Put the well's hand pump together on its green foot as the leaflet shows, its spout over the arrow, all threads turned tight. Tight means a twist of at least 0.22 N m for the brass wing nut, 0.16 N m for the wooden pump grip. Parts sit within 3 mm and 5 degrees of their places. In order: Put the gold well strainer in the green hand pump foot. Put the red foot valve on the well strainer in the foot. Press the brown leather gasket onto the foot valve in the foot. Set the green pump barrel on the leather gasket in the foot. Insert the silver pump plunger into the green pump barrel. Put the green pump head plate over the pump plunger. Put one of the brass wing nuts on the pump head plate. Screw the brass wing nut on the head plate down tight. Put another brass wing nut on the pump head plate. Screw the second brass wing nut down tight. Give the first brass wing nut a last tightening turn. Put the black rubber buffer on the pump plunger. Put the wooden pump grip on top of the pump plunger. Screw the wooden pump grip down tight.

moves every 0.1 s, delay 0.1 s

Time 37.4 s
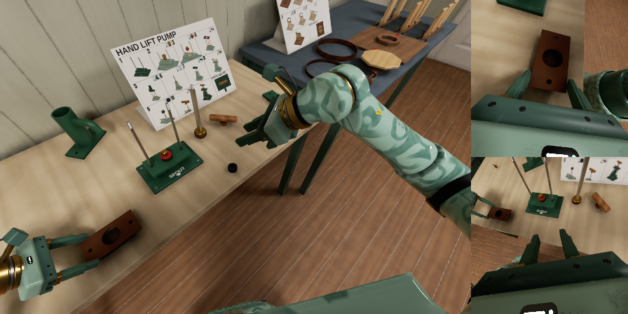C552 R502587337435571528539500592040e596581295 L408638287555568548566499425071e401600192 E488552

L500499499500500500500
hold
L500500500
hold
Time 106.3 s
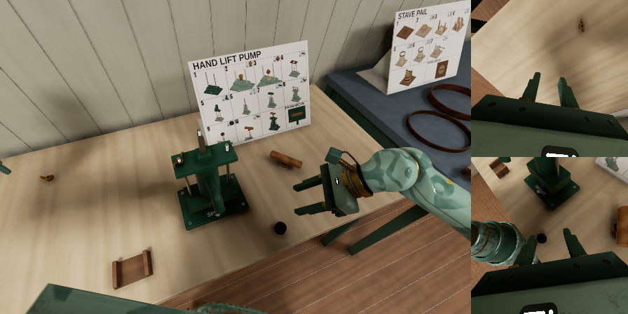C552 R536618311434574509513500599054e617579249 L365599313500600499537501593036e361554241 E509552

L479527530501482502500
L483525528501485501500e502493527
L485522526501487501500
L486519522501488501500
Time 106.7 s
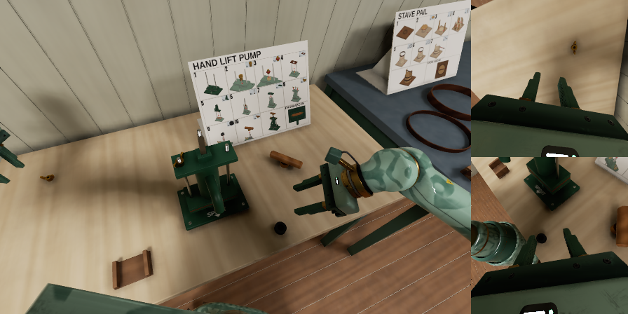C552 R536618311434574509513500599054e617579249 L357610326500600498513502599036e362552253 E509552

L486516519502489501500e505503519
L487515518502490501500e508517517
L487516518501490501500e511523520
L486521523500488501500
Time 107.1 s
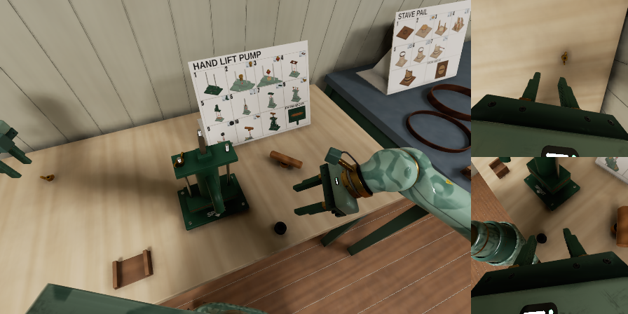C552 R536618311434574508513500599054e617579249 L351618334500600499496501600036e365555264 E509552

L484525526500486501500
L489518519500490501500
hold
L498500500
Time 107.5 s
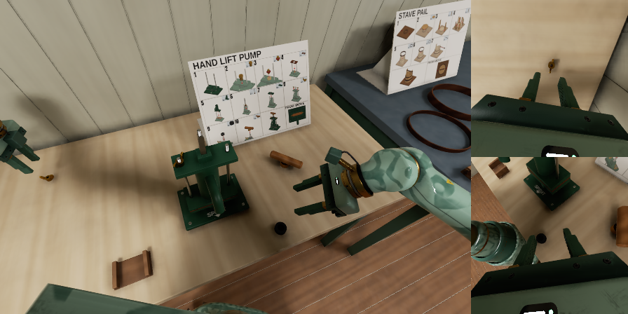C552 R536618310434574508513500599054e617579248 L347625342501600499483501598036e372562274 E509552

hold
hold
hold
L499513500
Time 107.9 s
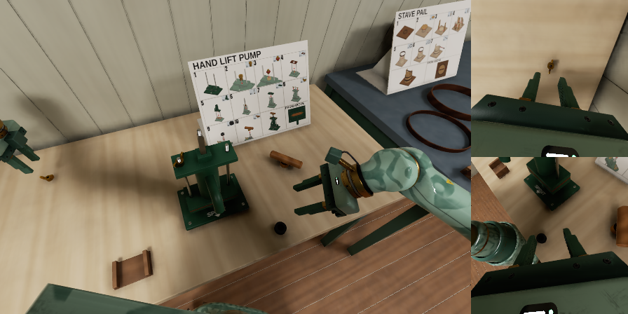C552 R536618311434574508513500599054e617579248 L347625342500600499482501598036e372562275 E509552

L498528500500499500500e508509507
L498534501e510509509
L498530501
L499525500
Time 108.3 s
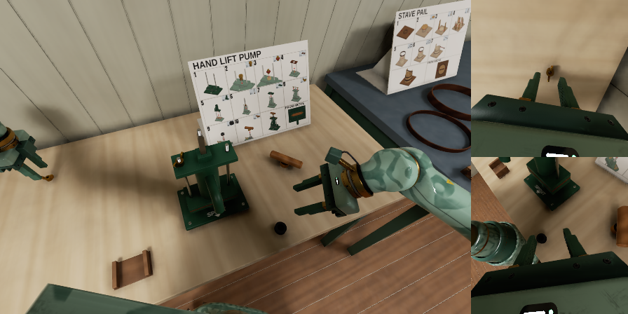C552 R536617310434574508513500599054e617579248 L346636342500600499482501598036e375565278 E509552

L500520499
L500511500
L500504500
hold
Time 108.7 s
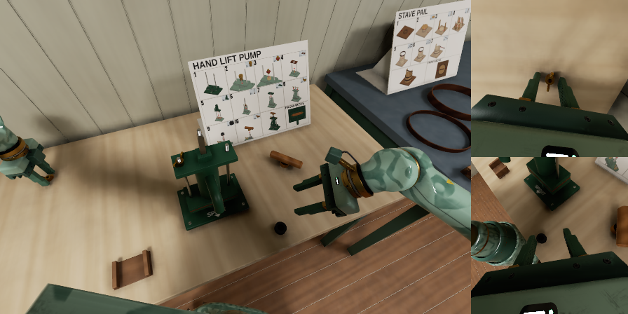C552 R536617310434574508513500599054e617579248 L346643342500600499482501598036e379569281 E509552

hold
L500499500500500500464
hold
hold
hold
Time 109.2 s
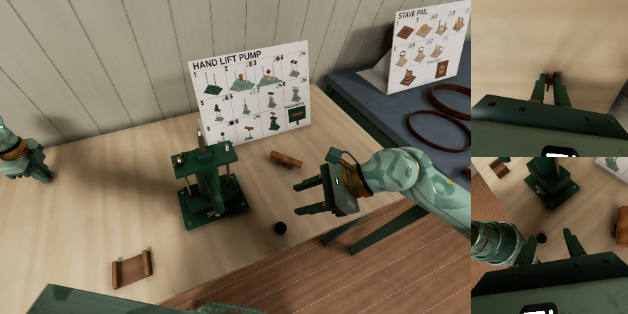C552 R536617310434574508513500599054e617579249 L346643342500600499482501598017e379569281 E509552

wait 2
L501484500
L505469500
L517461500501501500500
L531462501500502500500
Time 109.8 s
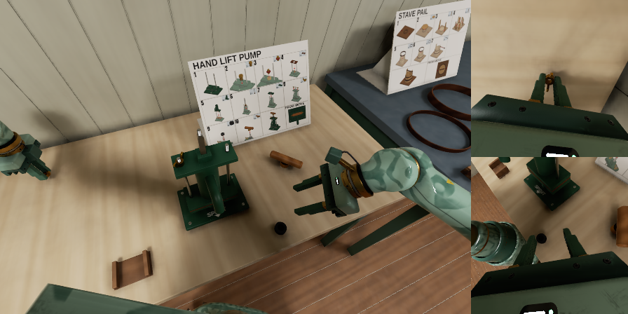C552 R536617310434574508513500599054e617579248 L347637343499600499482501598017e376566278 E509552

L541464501500503499500
L545467501500503499500
L546469501499503499500
L546469502499503499500
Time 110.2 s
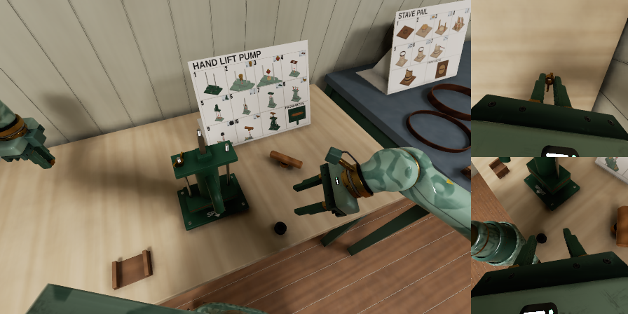C552 R536617310433574508513500599054e617579249 L362622343499600500485500599017e369559271 E509552

L546469502500503499500
L547470501500504499500
L548471500500504499500
L548473500499503499500
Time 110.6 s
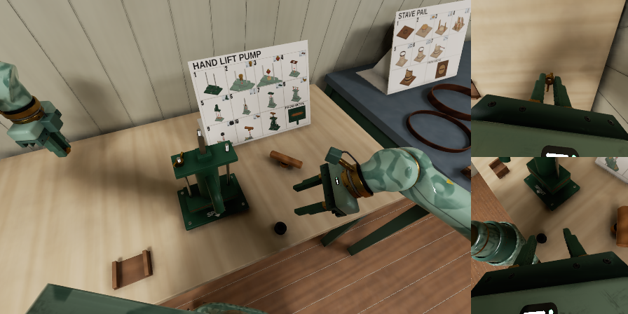C552 R536617310434574508513500599054e617579249 L384608344499600500491500600017e369556274 E509552

L549474501500503500500
L550476500500503500500e510496520
L551477499500503499500e511493522
L551478499500503499500e513490524
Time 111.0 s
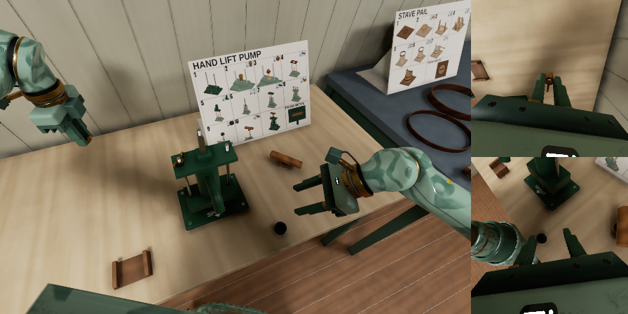C552 R536617310434574508513500599054e617579249 L402599343498600500495500600017e372555279 E509552

L551479498500503499500e515487526
L551479498500503499500e517486527
L552479498499504499500e520487528
L551479498500504500500e524486529
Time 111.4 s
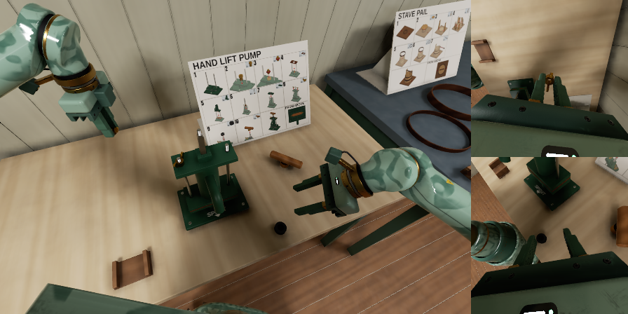C552 R536618310434574508513500599054e617579249 L424590343499600500499500600017e378550290 E509552

L551479498500503500500e526484528
L551479498500503499500e528483527
L551479498500503499500e530483526
L550480498500503500500
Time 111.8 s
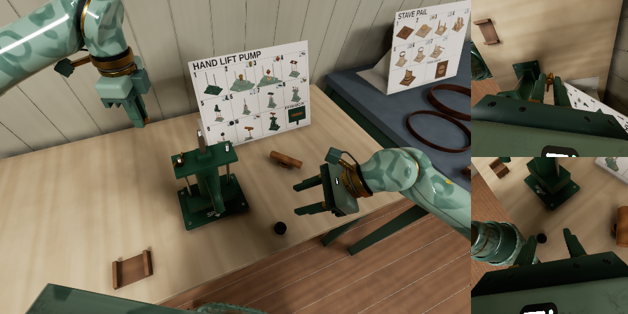C552 R536618311434574508513500599054e617579249 L446582342499600499504501600017e389544302 E509552

L550480497500503500500
L551479497500503499500e539482521
L551481495500504499500
L551485492500504499500
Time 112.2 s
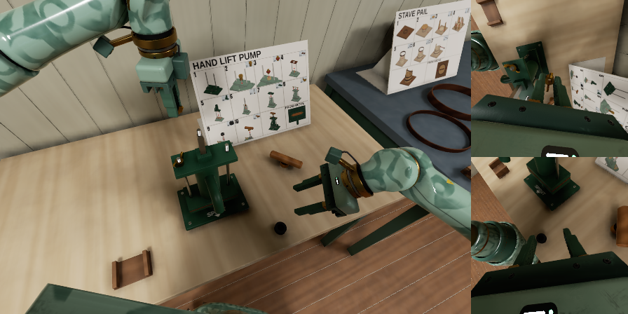C552 R536617310434574508513500599054e617579249 L467573341498600499508501600017e405537312 E509552

L548494484500504499500
L543502477500503500500
L530513473500503500500
L518522473500503499500e509513502
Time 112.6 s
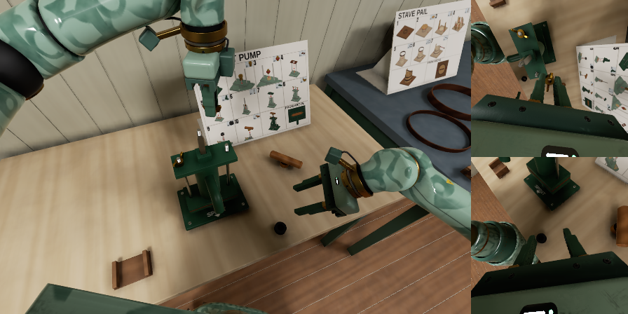C552 R536618310434574508513500599054e616579249 L489571334498600500514501599017e423536318 E509552

L508525482
L502523492
L500515497
hold
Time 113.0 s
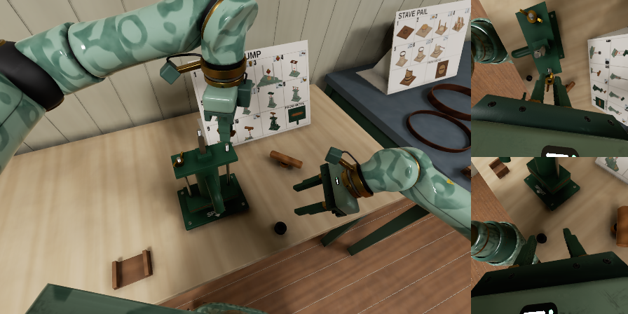C552 R536617310434574508513500599054e617579249 L493580327499600499516501599017e423540318 E509552

hold
hold
L500502500
L500504501
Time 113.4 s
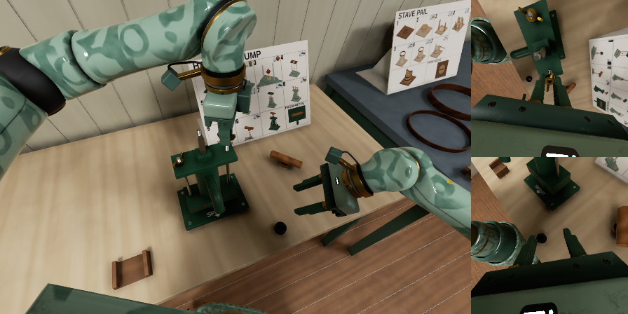C552 R536617310434574508513500599054e617579249 L493581327499600499516501599017e423541318 E509552

L500506501
L500506501
L500506500
L500507500
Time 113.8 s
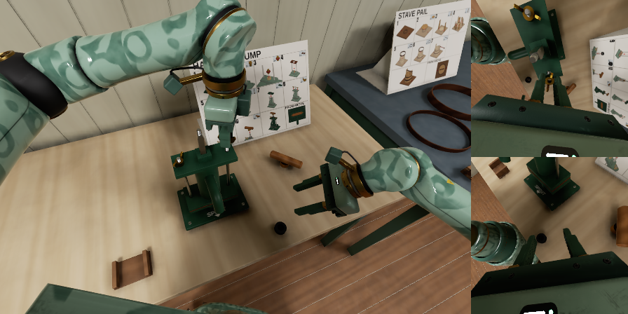C552 R536617310434574508513500599054e617579249 L493584328499600499516501599017e423543317 E509552

L500507499
L500508499
L500507500
L500507500
